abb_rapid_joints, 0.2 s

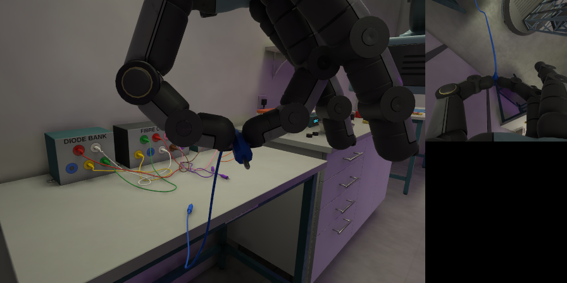R joints -89 30 -19 117 -148 -42 4, 167 551 286, -20 1 -98, -71 -69 14, 4, tips 0 -17 158, 30 89 179, 0 11 161, -30 90 178. Torso joints 709. Camera 68 702 330, 62 -74 -24, -76 -65 2
MoveAbsJ [-88.9,30.1,-18.7,117.2,-148.4,-41.8,3.6], vmax, fine, tool0;
g_MoveTo 4.4;
Set_thumb [0.0,-16.5,157.9];
Set_index [30.3,89.1,178.6];
Set_middle [0.0,11.2,160.7];
Set_ring [-30.3,90.1,178.4];
Set_torso [709.1];

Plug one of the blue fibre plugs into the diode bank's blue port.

MoveAbsJ [-88.5,30.0,-19.0,117.1,-148.4,-42.1,3.6], vmax, fine, tool0;
g_MoveTo 0.0;
Set_thumb [0.0,-6.4,151.0];
Set_index [30.3,93.1,176.6];
Set_middle [0.0,-4.8,150.7];
Set_ring [-30.3,93.1,176.4];
